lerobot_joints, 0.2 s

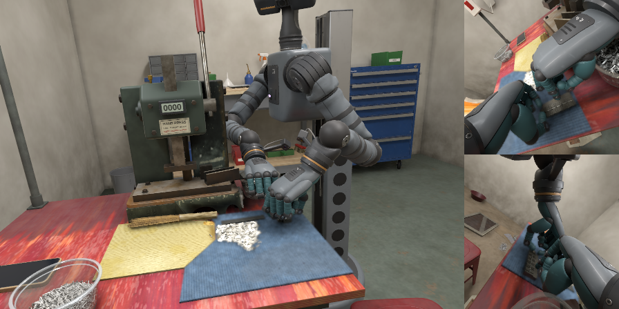R joints 49 -15 -93 81 37 -29 14, 222 341 22, 0 43 -90, 0 90 43, 0, tips 21 44 80, 17 47 124, 6 43 74, -10 40 66, -22 38 60. L joints -34 8 63 132 59 -84 -26, 206 386 11, 2 -7 -100, -99 -13 -1, 2, tips 17 -34 106, 18 -60 108, 7 -43 74, -10 -40 66, -21 -39 59. Torso joints 540. Camera 392 971 344, -12 -96 -27, -99 15 -7
{"right_j1.pos": 48.6, "right_j2.pos": -15.2, "right_j3.pos": -93.4, "right_j4.pos": 80.7, "right_j5.pos": 37.0, "right_j6.pos": -29.5, "right_j7.pos": 14.1, "right_grip.pos": 0, "right_thumb_x.pos": 20.6, "right_thumb_y.pos": 44.1, "right_thumb_z.pos": 80.2, "right_index_x.pos": 17.4, "right_index_y.pos": 46.9, "right_index_z.pos": 124.1, "right_middle_x.pos": 6.0, "right_middle_y.pos": 43.5, "right_middle_z.pos": 74.2, "right_ring_x.pos": -9.9, "right_ring_y.pos": 40.2, "right_ring_z.pos": 66.2, "right_little_x.pos": -22.4, "right_little_y.pos": 38.5, "right_little_z.pos": 60.2, "left_j1.pos": -34.0, "left_j2.pos": 8.1, "left_j3.pos": 63.3, "left_j4.pos": 132.2, "left_j5.pos": 59.2, "left_j6.pos": -84.4, "left_j7.pos": -25.7, "left_grip.pos": 3, "left_thumb_x.pos": 17.3, "left_thumb_y.pos": -33.9, "left_thumb_z.pos": 106.3, "left_index_x.pos": 18.1, "left_index_y.pos": -59.9, "left_index_z.pos": 107.9, "left_middle_x.pos": 6.6, "left_middle_y.pos": -42.9, "left_middle_z.pos": 73.9, "left_ring_x.pos": -10.1, "left_ring_y.pos": -39.9, "left_ring_z.pos": 66.0, "left_little_x.pos": -21.1, "left_little_y.pos": -39.1, "left_little_z.pos": 59.1, "t1.pos": 539.8}

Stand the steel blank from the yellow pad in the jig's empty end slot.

{"right_j1.pos": 48.5, "right_j2.pos": -15.3, "right_j3.pos": -93.5, "right_j4.pos": 80.6, "right_j5.pos": 37.0, "right_j6.pos": -29.4, "right_j7.pos": 14.0, "right_grip.pos": 0, "right_thumb_x.pos": 20.5, "right_thumb_y.pos": 44.2, "right_thumb_z.pos": 80.2, "right_index_x.pos": 16.6, "right_index_y.pos": 48.6, "right_index_z.pos": 124.6, "right_middle_x.pos": 6.0, "right_middle_y.pos": 43.5, "right_middle_z.pos": 74.1, "right_ring_x.pos": -9.9, "right_ring_y.pos": 40.2, "right_ring_z.pos": 66.1, "right_little_x.pos": -22.9, "right_little_y.pos": 38.6, "right_little_z.pos": 61.0, "left_j1.pos": -33.6, "left_j2.pos": 9.9, "left_j3.pos": 61.9, "left_j4.pos": 132.9, "left_j5.pos": 57.0, "left_j6.pos": -86.0, "left_j7.pos": -23.2, "left_grip.pos": 2, "left_thumb_x.pos": 17.3, "left_thumb_y.pos": -34.0, "left_thumb_z.pos": 106.3, "left_index_x.pos": 18.1, "left_index_y.pos": -59.7, "left_index_z.pos": 107.8, "left_middle_x.pos": 6.5, "left_middle_y.pos": -43.0, "left_middle_z.pos": 74.1, "left_ring_x.pos": -10.2, "left_ring_y.pos": -39.9, "left_ring_z.pos": 65.6, "left_little_x.pos": -21.4, "left_little_y.pos": -39.2, "left_little_z.pos": 58.7, "t1.pos": 539.7}
